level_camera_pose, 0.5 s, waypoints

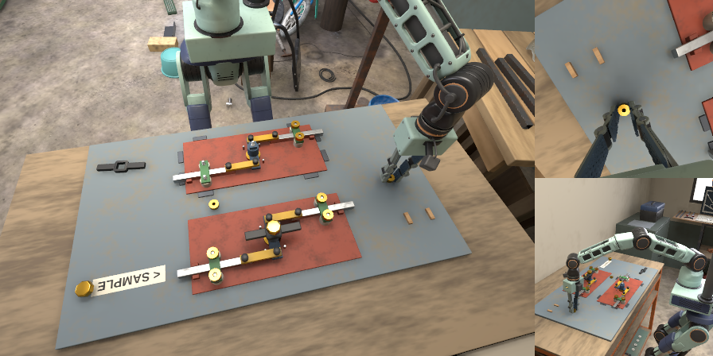R 340 576 367, 0 100 0, -100 0 -3, 23. Base. Camera 615, 2 85 52, 100 -2 0
R585644342500600500400500497023 B500500500

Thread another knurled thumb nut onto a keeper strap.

R582639342500600500401500488012 B500499500
